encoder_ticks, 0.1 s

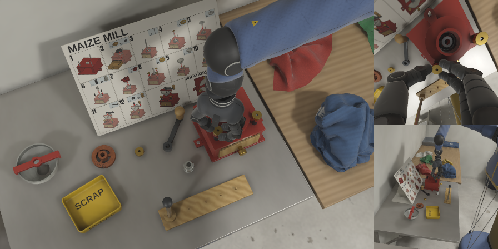R joints 105 43 -121 124 -67 -2 -54, 603 -218 142, -1 1 -100, -74 -68 0, 14, tips 0 -19 176, 15 17 177, -15 18 178. Torso joints 773. Base. Camera 249 66 1213, 35 -19 -92, -50 -86 -1
3242,2536,672,3464,1290,2026,1428,14,0,-19,176,15,17,177,-15,18,178,773,0,0,2048

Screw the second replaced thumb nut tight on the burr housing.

3233,2544,684,3466,1283,2019,1713,0,0,-8,171,15,10,175,-15,10,175,773,0,0,2048
